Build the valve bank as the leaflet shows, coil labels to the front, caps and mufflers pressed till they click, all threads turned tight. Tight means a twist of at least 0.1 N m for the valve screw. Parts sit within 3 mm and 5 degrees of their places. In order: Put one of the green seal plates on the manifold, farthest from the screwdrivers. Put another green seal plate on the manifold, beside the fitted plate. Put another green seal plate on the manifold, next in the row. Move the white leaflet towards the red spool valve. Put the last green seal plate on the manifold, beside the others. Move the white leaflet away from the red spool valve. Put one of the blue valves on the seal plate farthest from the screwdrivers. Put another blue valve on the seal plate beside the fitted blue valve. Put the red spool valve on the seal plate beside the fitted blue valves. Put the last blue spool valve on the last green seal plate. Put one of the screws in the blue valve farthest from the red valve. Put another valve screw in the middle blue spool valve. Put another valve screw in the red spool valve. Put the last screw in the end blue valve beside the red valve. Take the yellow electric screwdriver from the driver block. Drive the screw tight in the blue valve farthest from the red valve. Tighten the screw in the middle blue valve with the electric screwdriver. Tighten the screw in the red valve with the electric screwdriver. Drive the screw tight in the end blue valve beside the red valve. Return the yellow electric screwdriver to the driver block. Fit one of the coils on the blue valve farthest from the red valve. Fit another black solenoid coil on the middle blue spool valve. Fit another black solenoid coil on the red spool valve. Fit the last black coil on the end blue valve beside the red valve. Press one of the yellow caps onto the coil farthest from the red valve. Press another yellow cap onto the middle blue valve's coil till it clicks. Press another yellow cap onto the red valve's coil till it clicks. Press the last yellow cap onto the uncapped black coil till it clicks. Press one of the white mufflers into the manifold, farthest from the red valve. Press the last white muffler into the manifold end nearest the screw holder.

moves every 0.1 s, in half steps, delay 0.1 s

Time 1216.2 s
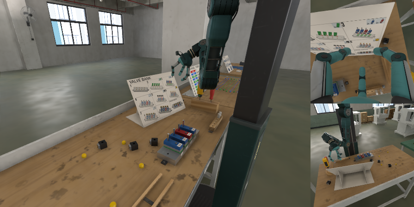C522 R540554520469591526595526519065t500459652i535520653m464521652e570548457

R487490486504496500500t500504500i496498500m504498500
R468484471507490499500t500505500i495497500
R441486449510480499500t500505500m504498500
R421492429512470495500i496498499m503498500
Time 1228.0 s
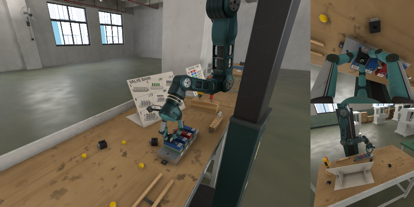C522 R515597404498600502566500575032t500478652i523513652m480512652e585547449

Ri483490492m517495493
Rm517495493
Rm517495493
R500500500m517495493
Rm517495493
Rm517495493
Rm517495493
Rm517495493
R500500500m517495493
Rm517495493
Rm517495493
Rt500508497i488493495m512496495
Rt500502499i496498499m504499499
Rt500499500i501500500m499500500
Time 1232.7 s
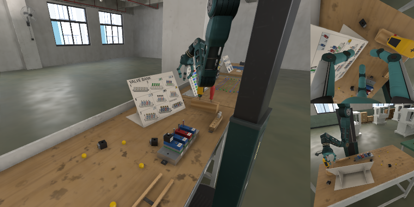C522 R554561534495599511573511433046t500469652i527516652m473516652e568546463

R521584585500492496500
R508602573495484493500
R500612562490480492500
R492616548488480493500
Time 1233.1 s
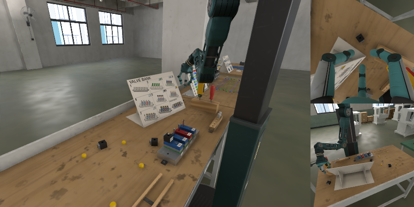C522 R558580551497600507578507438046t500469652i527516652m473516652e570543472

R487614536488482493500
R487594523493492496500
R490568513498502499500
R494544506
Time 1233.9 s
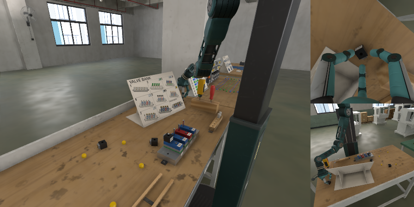C522 R556606558500600499583499444046t500469652i527516652m473516652e569537484

hold
hold
R498508499t500496500i503502500m497502500
R498518499503498499500
R498524499
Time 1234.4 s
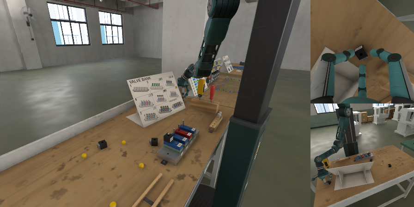C522 R556607558500600499583499444047t500468652i528516652m472516652e569537484

R500526500
R500522500
R500514500
R499506502
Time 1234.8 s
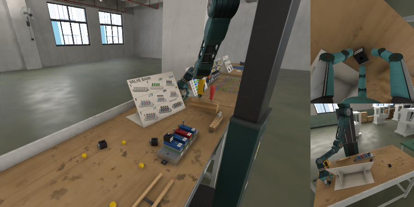C522 R556612558501600500583500445053t500465652i530517652m470517653e569536485

hold
R500500500
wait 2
Rt500505500i496498500m504497500
hold
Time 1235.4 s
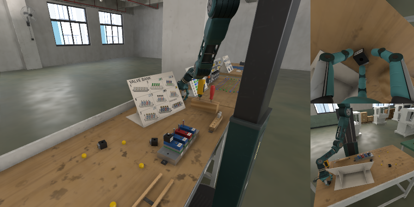C522 R556613558501600501583500445053t500465652i530517652m470518653e569536485

Rt500505500i496498500m505497500
Rt500505500i496498500m505497500
Rt500501500i496498500m501500500
Rt500499500i496498500
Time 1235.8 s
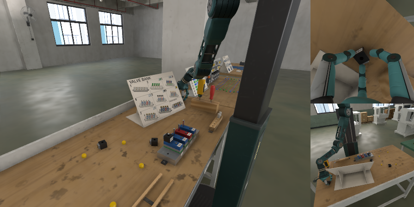C522 R556613558501600501583500445042t500471653i526515652m474515653e569536485

Ri496498500m498501500
Ri496498500
Ri496498500
Ri496497500
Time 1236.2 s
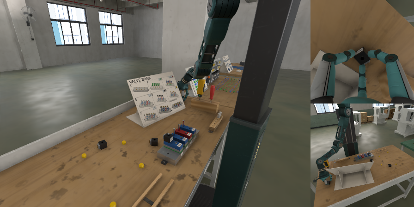C522 R556613558501600501583500445040t500470653i522512653m474515653e569536485

Ri495497500
Rt500503499i497498499m504498499
Rt500508497i492495495m511494496
Rt500512496i487492492m517490493
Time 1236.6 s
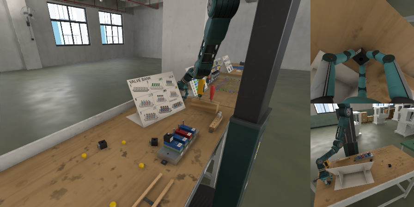C522 R556613558501600501583500445037t500471652i518510653m473516653e569536485

Rt500511496i486492492m517490493
Rt500508497i489494494m514492494
Rt500505498i491495496m511494496
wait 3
R500496500
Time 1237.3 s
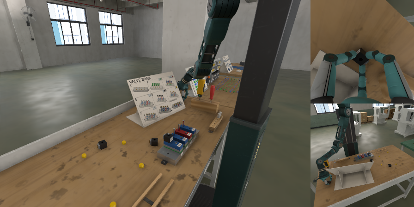C522 R556613558501600501583500445032t500475651i517510651m476514652e569536485

R500476500
R501452498
R514422492493502501500
R527400481486504501500t500506498i490495495m512494495
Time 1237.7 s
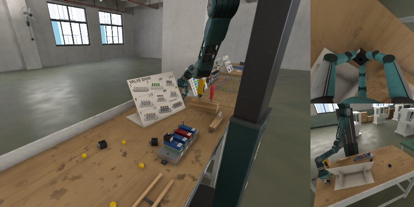C522 R556606558500600500583500445032t500475651i517510651m476514652e569537483

R535390474484504500500t500508497i489494494m514493494
R536390465482504499500t500509497i487493493m516492493
R530394455489502499500i486493493m516491493
R520398443498494499500
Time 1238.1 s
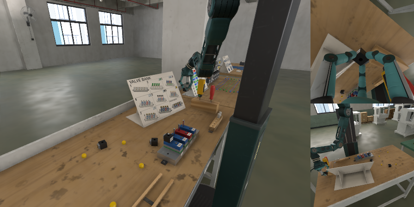C522 R563582552500599490582494443031t500475651i516509651m476514652e571537483

R503410424510484499500i487493493m516491493
R485424407520476497500t500509496i487493493
R466448396523468497500
R450472392522462494500
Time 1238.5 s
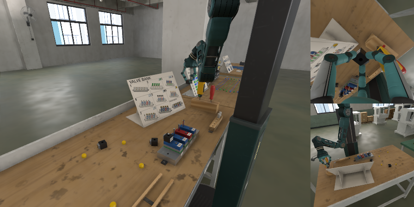C522 R563564535502600501588499453031t500475651i516509651m476514652e572542474

R438498397518460492500
R434516401512458491500
R432530405507456492500
R432540408502456492500m517492493
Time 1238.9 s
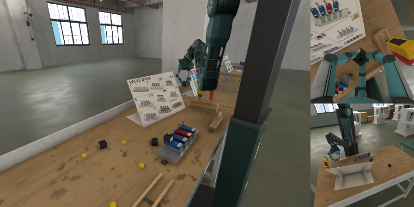C522 R550565513506599515598497481031t500475651i516509651m476514652e567548453

R434546408499452493500m517492493
R436546409497448494500i487493494m517492493
R435546411493446496500i487493494m517492493
R436548409489444499500i487494494m517492493
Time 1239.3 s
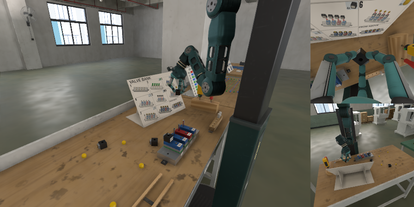C522 R536574494506598518598491518031t500475651i516509651m476514652e569549435

R438548410488442500500i487494493m517492492
R438546410487440502500i487494493m517492492
R439548409487440502500i487494493m517492492
R439550409487442499500i487494494m517492493
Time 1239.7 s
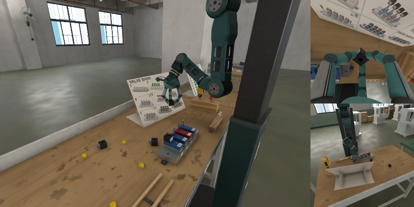C522 R522584474501599511581493558031t500475651i516509651m476514652e575549430

R441550408488440498500i487494494m517492493
R441550408488438498500i487494494m517492493
R441552408487436499500i486494493m517492493
R444552412489436499500i486494493m517493493
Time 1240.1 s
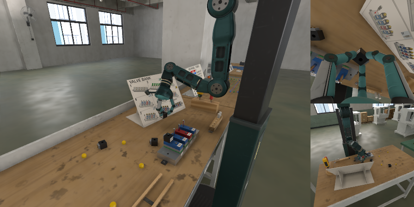C522 R510595454501600504548496588031t500475651i516509651m476514652e575549435

R457546430492444498500i486494493m517493493
R472538452494458499500i486494493m517493493
R488528477496478500500i486494493m517493493
R497520494497492501500i486494493m517493493
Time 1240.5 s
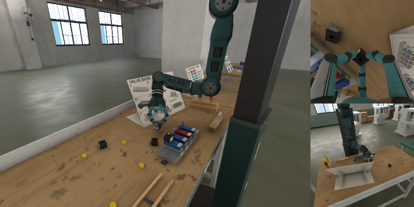C522 R502605441502600500513500599031t500475651i516509651m476514652e567549439

R500510500i486494494m517493493
Ri486494494m517493493
Ri486494493m517493493
Ri486494493m517493493
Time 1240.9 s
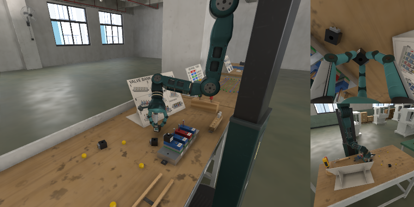C522 R502607441501600499512501599031t500475651i516509652m476514652e566549440

Ri486494493m517493493
Ri486494493m517493493
Ri486494493m517493493
Ri486494493m517493493
R500500500i486494493m517493493
R500504500i486494493m518493493
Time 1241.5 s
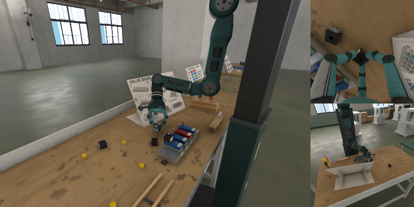C522 R502607441501600499512501599031t500475651i516509652m476514652e566549440

R500508500i486494493m518493493
R500510500i486494493m518493493
R499510502i486494493m518493493
R499510502499500502500i486494493m518493493
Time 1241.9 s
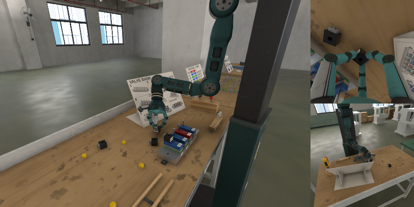C522 R502608441501600499512501599031t500475651i516509652m476514652e566549440

R500508500i486494493m518493493
R500508500i486494493m518493493
R500510500i486494493m518493493
R500510500i486495493m518493493
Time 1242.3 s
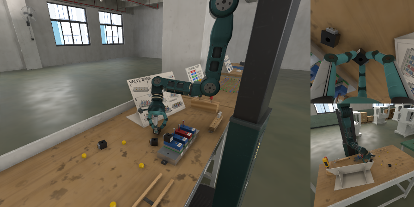C522 R502610441501600499512501599031t500475651i516509652m476514652e567549440

R500510500i486495493m518494493
R500510500i486495493m518494493
R499508502i486495493m518494492
Ri486495493m518494492
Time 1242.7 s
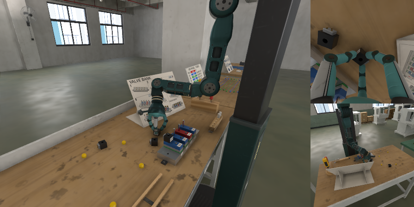C522 R502613441501600499512501599031t500475651i516509651m476514652e566549440

Ri486495493m518494492
Ri486495493m518494493
Ri486495493m518494493
Ri486495493m518494493
Ri486495494m518494493
R500502500t500507498i489496495m514495495
Rt500502499i496499498m505498498
Rt500499500i501500500m499500500
Rt500499500
Rt500498500i501501500m499501500
Rt500498500i502501500m498501500
R500500500t500494500i507504500m495503500
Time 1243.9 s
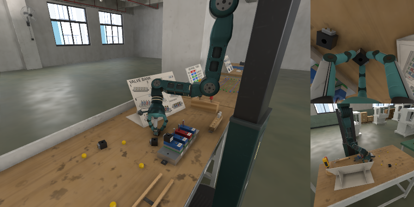C522 R502613441501600499512501599036t500473651i518510652m474515652e566549440

Rt500494500i512507500m494504500
Rt500495501i510506501m496502501
Rm500500501
Rm501499500
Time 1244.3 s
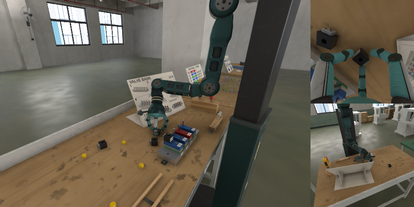C522 R502613441501600499512501599052t500466652i529517652m468518652e566549440

hold
hold
R500478500
R500458500501494503500
R501454498503464511500
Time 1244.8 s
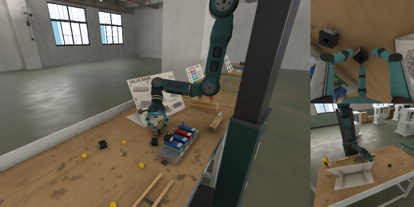C522 R502610441500600499511501599052t500466652i530517652m470517652e566549440

R504462497505434519500
R505474498513424530500
R505486498521422541500
R505492498525422541500
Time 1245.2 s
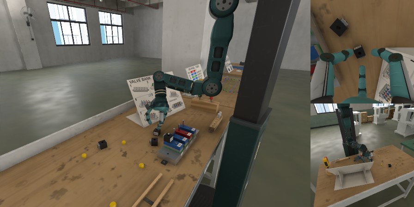C522 R502603441482598502466492594052t500466652i530517652m470517652e569549439

R505492498531420535500
R503494499534418526500
R501498498535416519500
R500498500536416513500
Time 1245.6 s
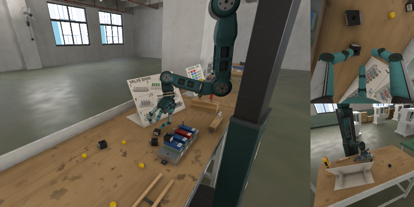C522 R502601441456590504425461554052t500466652i530517652m470517652e578549437

R500498500538416510500
R501498498537416503500
R501498498539416496500
R500498500537418491500
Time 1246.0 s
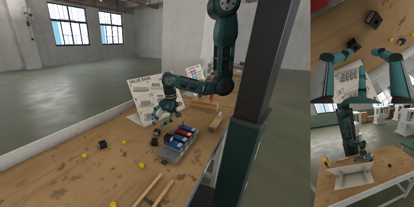C522 R502601441451587498414451488052t500466652i530517652m470517652e581548439

R498498499537416486500
R497498498536416481500
R496500500532420475500
R498502499529420468500
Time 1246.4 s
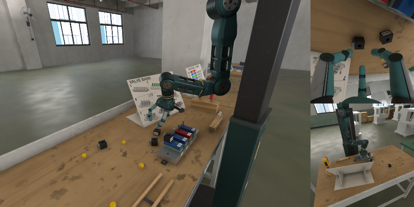C522 R502601440464593495436471428052t500466652i530517652m470517652e578549441

R497502498526420462500
R497504498521420459500
R498506499514422462500
R500512500508436477500
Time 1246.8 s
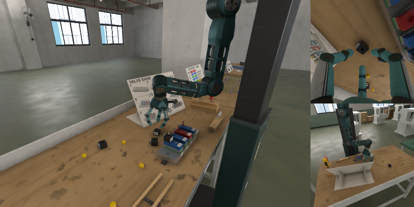C522 R502601440493600499485498401052t500466652i530517652m470517652e568549439

R501516498502454492500
R503518499501474498500
R503516499
hold
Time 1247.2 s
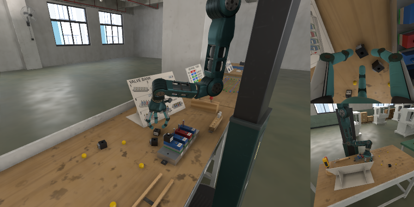C522 R503605440501600501515501401052t500466652i530517652m470517652e568549439

R500504500
hold
hold
hold
R502508501499502502500
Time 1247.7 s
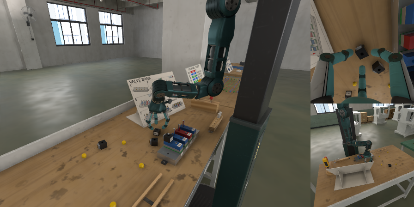C522 R503606440501600501514500401052t500466652i530517652m470517652e569549439

R502518501499504502500
R500526500
R500526500
R500522500
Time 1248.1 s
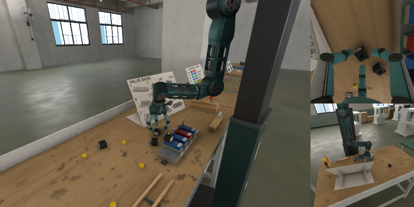C522 R503609440500600500512500401052t500466652i530517652m470517652e569549439

R500514500
R500508500
hold
hold
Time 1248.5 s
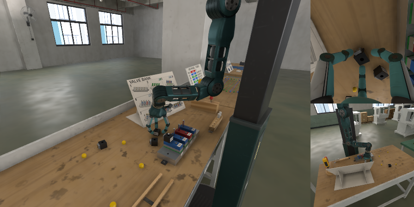C522 R503613440500600500512500401052t500466652i530517652m470517652e569549439

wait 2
Rt500504500i496497500m504498500
hold
Rt500504500i496497500m504498500
Rt500505500i496497500m504498500
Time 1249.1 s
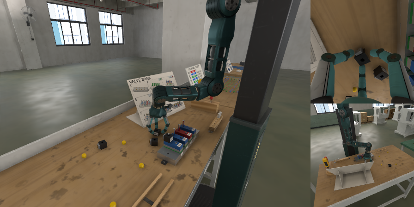C522 R503613440500600500513500401045t500469652i526515653m473516652e569549439

Ri496497500m504498500
Rt500499500i496497500m499500500
Ri496497500
Ri495497500
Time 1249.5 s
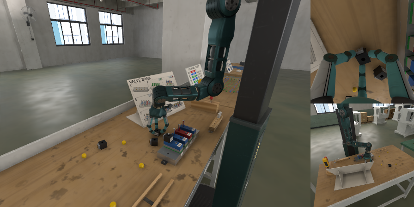C522 R503613440500600500513500401039t500471652i522513653m475515652e569549439

Ri495497500
Ri498499500
Rt500505498i494497497m506496498
Rt500511497i489494494m512493496
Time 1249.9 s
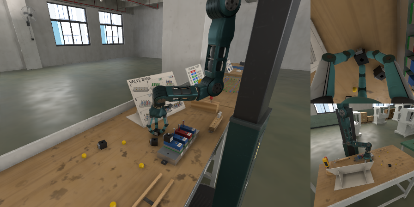C522 R503613440500600500513500401039t500469652i518511653m473515652e569549439

Rt500511497i489493494m512493496
hold
Rt500508497i491495495m507496497
Ri492495496
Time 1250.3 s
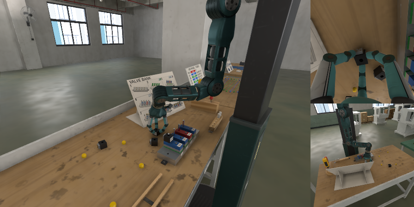C522 R503613440500600500513500401032t500472652i516510651m478513651e569549439

Ri492495496
hold
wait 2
R500496500
R500478500
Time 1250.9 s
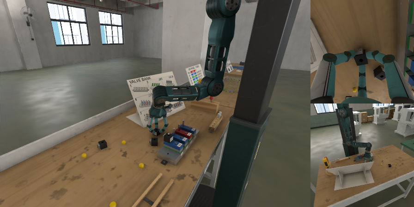C522 R503613440500600500513500401032t500472652i516509651m478513651e569549439

R502456497499496502500
R508428490499482502500
R517406482500464500500t500509497i492494496m508495497
R527406467500442500500t500510497i490493495m510494496
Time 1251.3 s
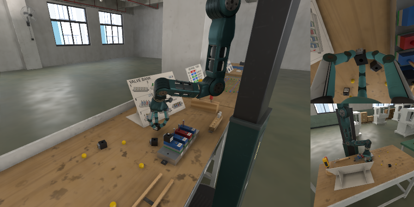C522 R504601439499600500522500402032t500472652i516509651m478513651e571549440

R535418458500424500500t500511496i489492494m511493495
R540434453499414502500t500512495i488491493m512492494
R540452453499412502500i488491493m512492494
R538468452499410502500i488491494m512492495
